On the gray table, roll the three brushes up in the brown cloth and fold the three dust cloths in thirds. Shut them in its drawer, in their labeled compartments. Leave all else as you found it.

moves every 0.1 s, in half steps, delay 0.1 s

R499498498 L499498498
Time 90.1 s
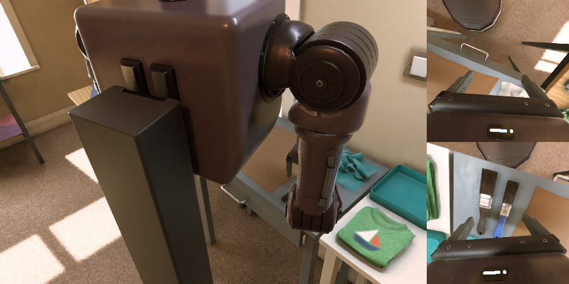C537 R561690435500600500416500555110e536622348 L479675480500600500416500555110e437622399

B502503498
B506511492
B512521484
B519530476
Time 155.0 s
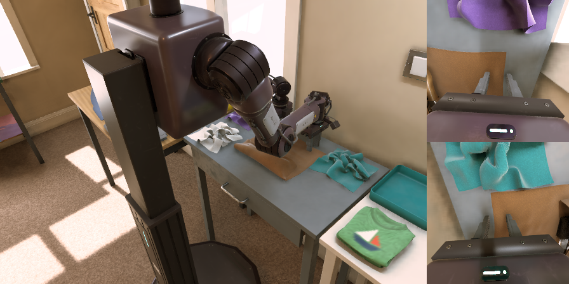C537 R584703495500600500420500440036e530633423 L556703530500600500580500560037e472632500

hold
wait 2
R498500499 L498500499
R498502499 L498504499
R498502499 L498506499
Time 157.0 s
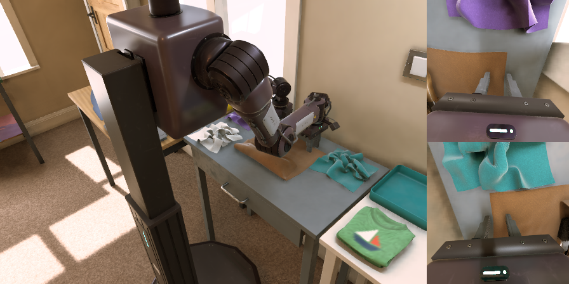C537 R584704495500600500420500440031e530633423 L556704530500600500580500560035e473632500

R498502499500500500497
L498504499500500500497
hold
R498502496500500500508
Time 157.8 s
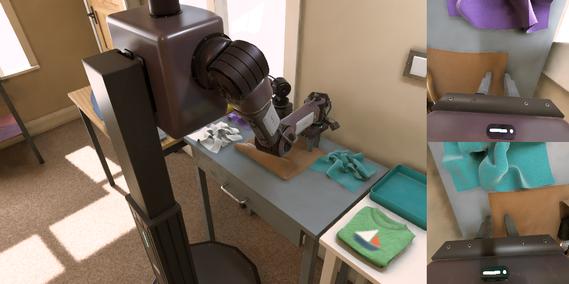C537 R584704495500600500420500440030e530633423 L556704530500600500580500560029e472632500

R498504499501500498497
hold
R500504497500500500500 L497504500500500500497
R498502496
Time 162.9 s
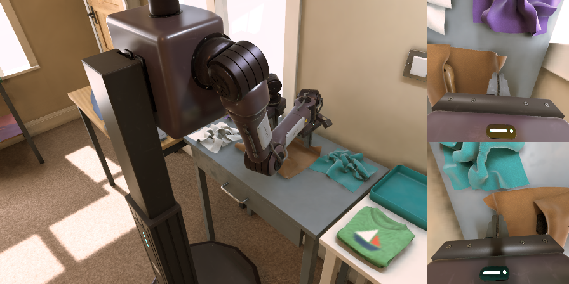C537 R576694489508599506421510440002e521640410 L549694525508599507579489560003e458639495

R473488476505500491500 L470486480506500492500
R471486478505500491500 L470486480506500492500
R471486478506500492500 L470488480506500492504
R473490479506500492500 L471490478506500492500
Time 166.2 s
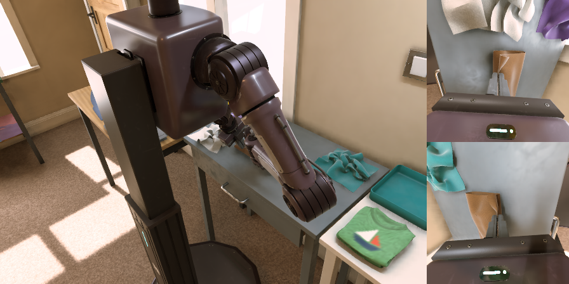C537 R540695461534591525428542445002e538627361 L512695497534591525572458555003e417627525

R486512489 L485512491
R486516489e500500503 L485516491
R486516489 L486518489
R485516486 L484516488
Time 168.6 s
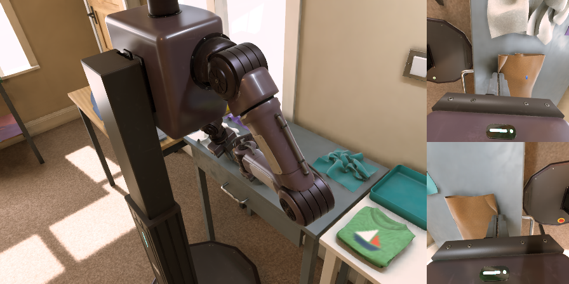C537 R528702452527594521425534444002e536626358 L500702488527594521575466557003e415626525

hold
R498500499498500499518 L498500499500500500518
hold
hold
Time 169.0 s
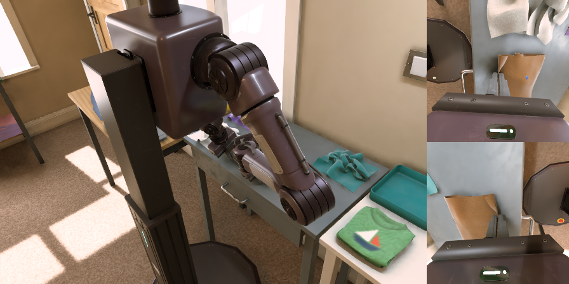C537 R527702452527594520425534443002e536626359 L500702488527594521575466557003e415626525

hold
hold
hold
hold
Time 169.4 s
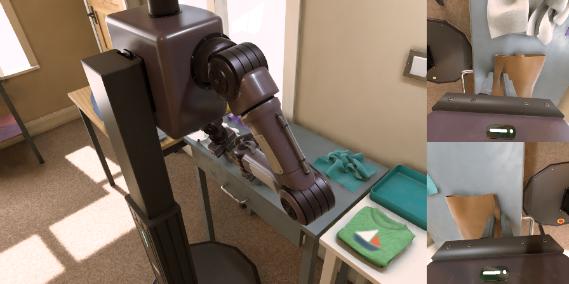C537 R528702452527594520425534443020e536626359 L500702488527594521575466557021e415626525

hold
hold
hold
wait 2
R491498495495500509500 L493498492494502508500
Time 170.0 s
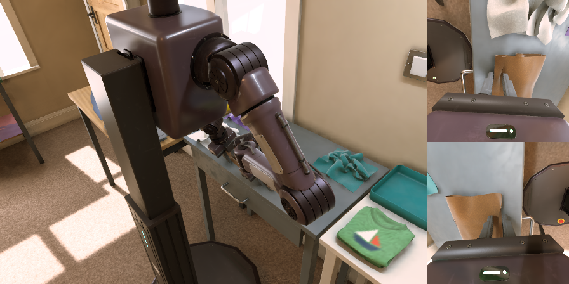C537 R528702452527594520425534443020e537626359 L500702488527594521575466557021e415626525

R485498493488500519500 L488500486487502517500
R481500485484500521500 L483500487483500522500
R482500484484500521500 L480500490483500522500
R482502484485500519500 L479500489487500517500
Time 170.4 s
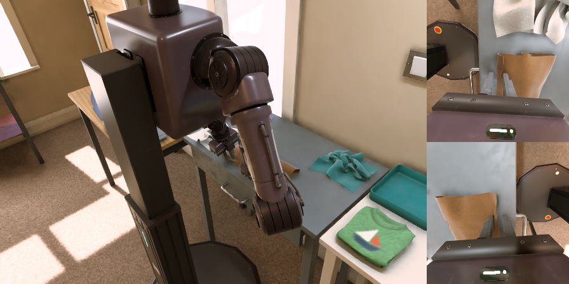C537 R525702451515598512422519441020e521630355 L498702486515598511579482559021e406631510

R482502481488500516500 L477500487491500515500
R481500483489500514500 L477500487491498515500
R478498483490500513500 L478500486489498514500
R479490484494500508500 L481492485494500508500
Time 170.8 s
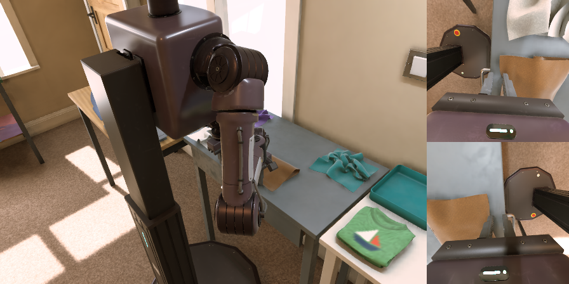C537 R520702447502600503420503440020e500633358 L493702483502600502580497560021e403634491

R484482488 L483482487
R486480489 L486480489
R486480489 L487480490
R490478493 L490476493
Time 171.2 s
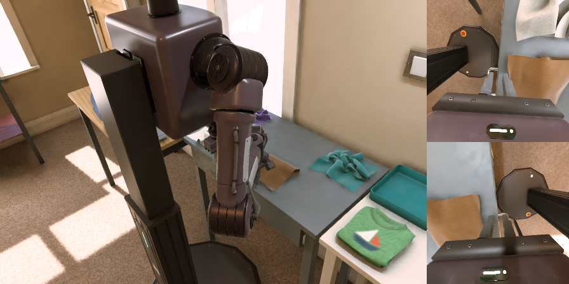C537 R517699444500600501420500440020e496632357 L490699480500600500580499560021e401633487

R497472498 L495472496
R498470499 L500472500
R500474500 L500474500
R500484500 L500482500
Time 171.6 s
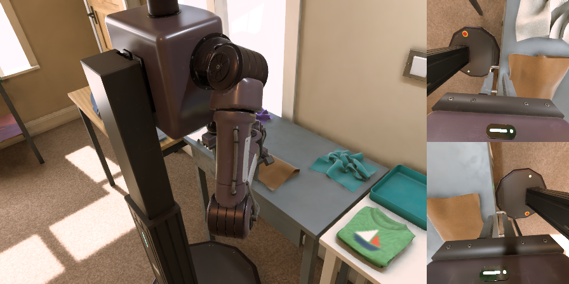C537 R516693443500600501420500440020e496631355 L489693480500600500580499560021e399632486

L498494499
hold
hold
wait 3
R499500502 L500500500
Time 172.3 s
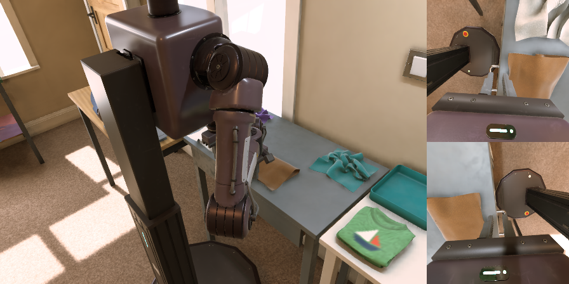C537 R516692444500600501420500440020e495631356 L489692480500600500580499560021e399632486

hold
hold
hold
R480502507507500490505 L489494517502500497500
R458506515513500483500 L480490533505500494500
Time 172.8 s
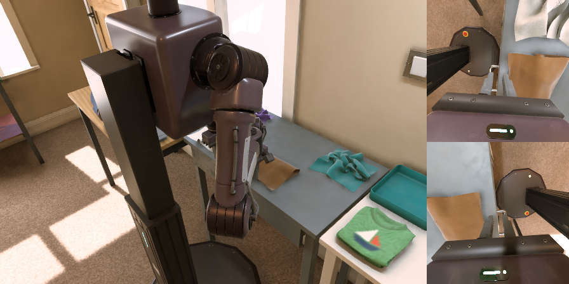C537 R516692444501600502420502440020e502631354 L489692480501600501580499560021e398631486

R458508508513500483500 L479490534506500492500
R465508506511500486500 L482492529506500492500
R467508507510500487500 L485492526505500494500
R464508508510500487500 L484492528504500495500
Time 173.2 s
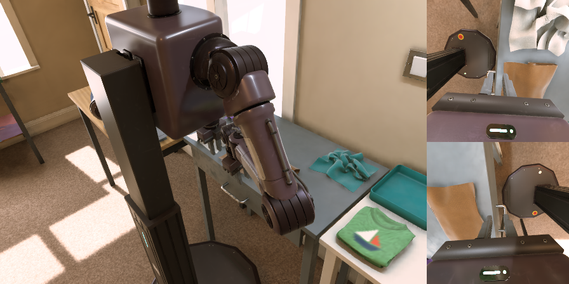C537 R508693447514598511422518441025e537627360 L485690487506600505580492560021e391626489

R462506506510500487500 L482492527505500494500
R464506505510500487500e564492600 L482492527505500494500
R470520507509500489500e540498596 L480492530505500494500
R477538510507500490500e521502587 L478494529504498495500
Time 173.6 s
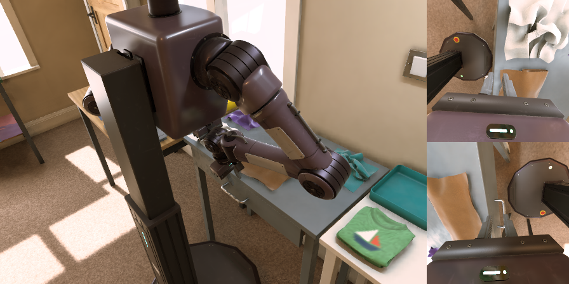C537 R501695448523596517424529442025e551625377 L482688493510599508579487559021e387623489

R481550511506500492500 L477494530504498495500
R483554512506500492500 L478494529504500495500
R483554512506500492500 L478496529505500496500
R483552512506500492500 L478496529506500495500
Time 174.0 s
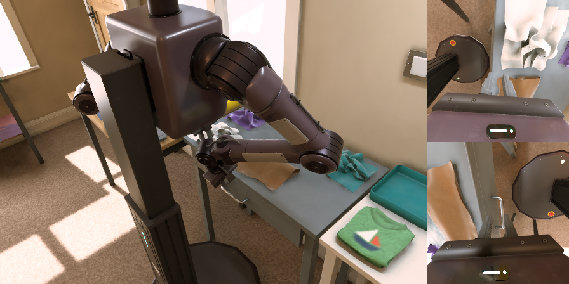C537 R497707451531592523426538444025e553626400 L477687500514598510578483560021e381617482

R493550512505500494500 L483496522504500495500
R506550512 L491498511
R510536507
R504516501
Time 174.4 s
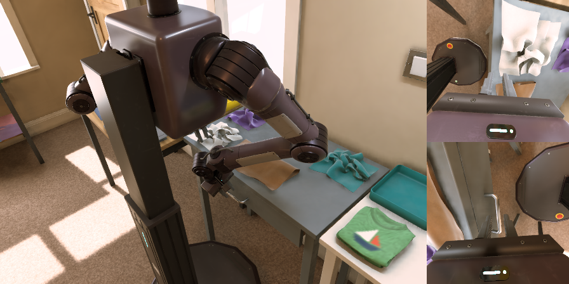C537 R496717454535590525428543446025e550627407 L474687504517598512578479559021e379614478

L500498497
hold
hold
hold
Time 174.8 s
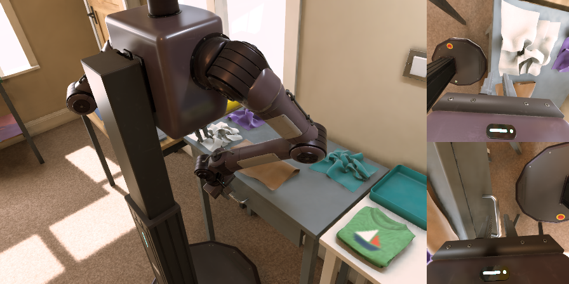C537 R496719455534591525428542446025e550627407 L474687504516598512578480559021e379614478

hold
R501498496 L501498496
hold
hold
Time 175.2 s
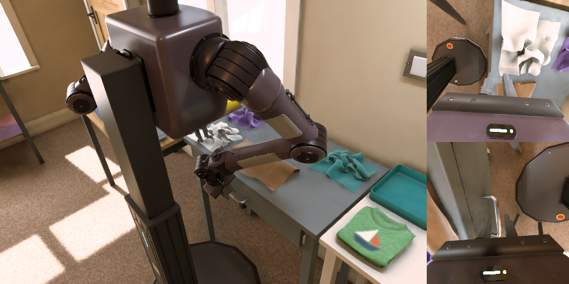C537 R497719454534591525428542445025e550627407 L474686504516598512578480559021e379614479

hold
R500502500
R502506501
R503510502
R503510502
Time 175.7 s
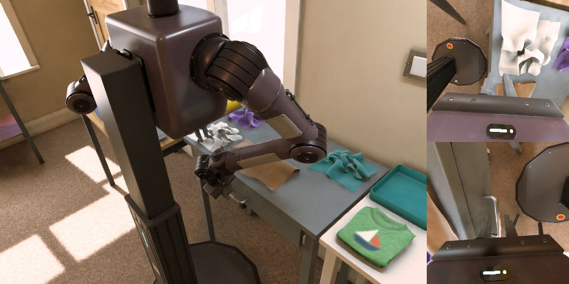C537 R497719455534591525428542445025e550627407 L474686504516598512578479559021e379614479

R504510501
R503508500
R502508501
R503510502
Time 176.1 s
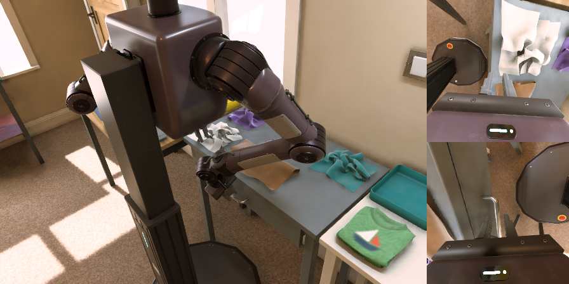C537 R498722455534591525428542445025e549627408 L474686504516598512578480559021e379614479

R504510501
R504510501
R503510502
R503510502
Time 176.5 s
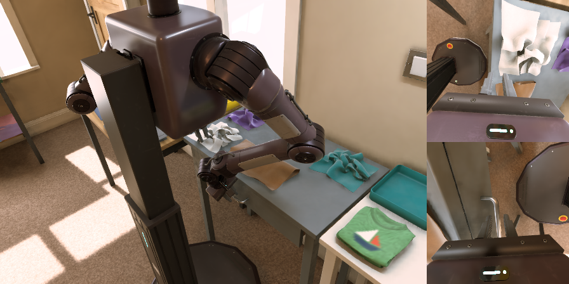C537 R499724456534591525428542445025e549628408 L474686504516598512578480559021e379614479

R503508502502498501500
R503508502
R503510502
R502510501
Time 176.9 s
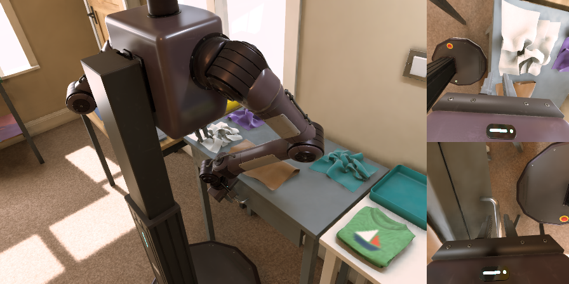C537 R499726457534591526428542445025e549628409 L474686504516598512578479559021e379614479

R502508501
R503506500
R501502498
hold
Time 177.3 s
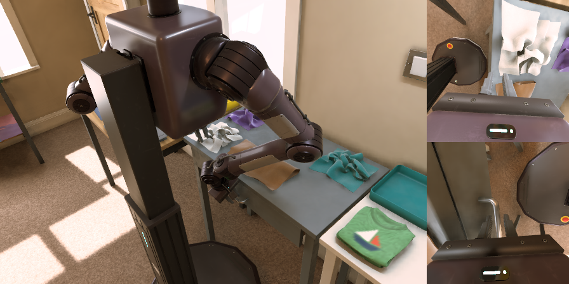C537 R500728458534591526428542445025e548628409 L474686504516598512578479559021e379614479

hold
R500498497500500500475
hold
R500500500
hold
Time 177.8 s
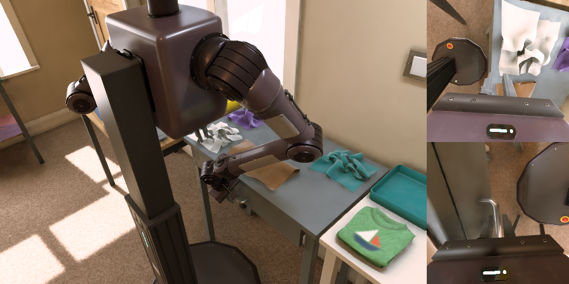C537 R500728458534591526428542445012e548628409 L474686504516598512578480559021e379614479

hold
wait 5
B498500500
B497500500
B496500500
